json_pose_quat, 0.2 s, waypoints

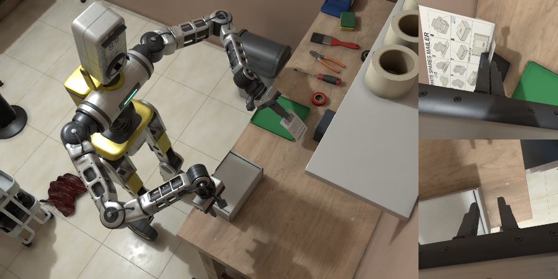R 536 -148 157, 24 -2 -97, -7 -100 0, 32. L 580 280 196, 84 -2 -55, -55 1 -84, 0. Base. Camera 901 -566 1560, -33 39 -86, 85 52 -9
{"right": {"position": [0.536, -0.148, 0.157], "rotation": [0.004, 0.992, -0.033, 0.121], "gripper": 0.032}, "left": {"position": [0.580, 0.280, 0.196], "rotation": [0.332, -0.613, 0.630, -0.342], "gripper": 0.000}, "base": [0.000, 0.000, 0.000]}

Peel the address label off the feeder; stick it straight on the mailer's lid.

{"left": {"position": [0.548, 0.232, 0.194], "rotation": [0.336, -0.604, 0.631, -0.353]}}
